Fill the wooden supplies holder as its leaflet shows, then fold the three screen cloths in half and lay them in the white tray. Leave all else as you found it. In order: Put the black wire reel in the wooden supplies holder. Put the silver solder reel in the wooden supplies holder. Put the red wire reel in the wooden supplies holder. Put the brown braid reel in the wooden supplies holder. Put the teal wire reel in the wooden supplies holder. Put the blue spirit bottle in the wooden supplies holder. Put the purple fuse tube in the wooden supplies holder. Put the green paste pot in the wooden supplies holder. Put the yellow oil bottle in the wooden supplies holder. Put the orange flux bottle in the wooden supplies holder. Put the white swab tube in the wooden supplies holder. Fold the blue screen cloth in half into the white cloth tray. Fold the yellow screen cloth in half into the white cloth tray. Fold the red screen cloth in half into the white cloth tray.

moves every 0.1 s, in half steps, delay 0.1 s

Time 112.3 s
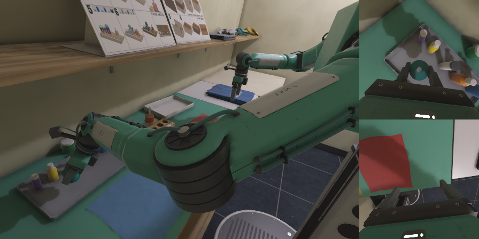C529 R593600517500600501549499587110e684544535 L424623363450587495491500600047e512547301

L511472515500504500500
L519478527500508500500
L528486542500512500500
L533492555501514502500
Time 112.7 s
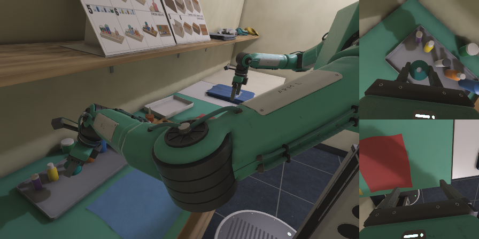C529 R593600517500600501549499587110e684544535 L425618366450587497493500600047e511545300

L537494562501516502500
L540494565500518500500
L542494565500518500500
L543494566500518500500
